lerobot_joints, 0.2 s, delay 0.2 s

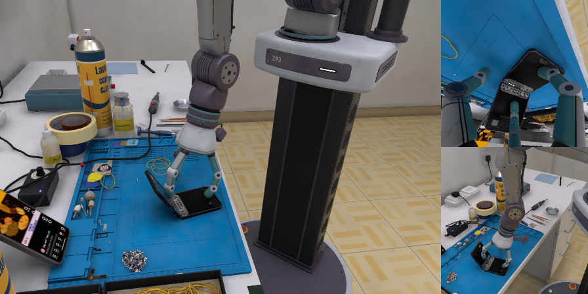R joints 9 63 122 -23 -72, 417 -57 31, 30 -5 -95, 44 89 9, 78, tips 0 -46 123, 39 23 123, -40 23 123. Torso joints 680. Camera 842 299 431, -73 -48 -49, -57 82 5
{"j1.pos": 9.2, "j2.pos": 63.3, "j3.pos": 121.6, "j4.pos": -23.0, "j5.pos": -72.2, "grip.pos": 66, "thumb_x.pos": 0.0, "thumb_y.pos": -46.0, "thumb_z.pos": 123.2, "index_x.pos": 39.5, "index_y.pos": 22.8, "index_z.pos": 123.5, "middle_x.pos": -40.0, "middle_y.pos": 23.1, "middle_z.pos": 123.5, "t1.pos": 680.0}

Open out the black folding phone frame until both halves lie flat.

{"j1.pos": 9.9, "j2.pos": 64.4, "j3.pos": 107.1, "j4.pos": 2.9, "j5.pos": -72.0, "grip.pos": 79, "thumb_x.pos": 0.0, "thumb_y.pos": -51.9, "thumb_z.pos": 123.2, "index_x.pos": 46.4, "index_y.pos": 27.3, "index_z.pos": 122.5, "middle_x.pos": -48.9, "middle_y.pos": 28.8, "middle_z.pos": 122.0, "t1.pos": 680.0}
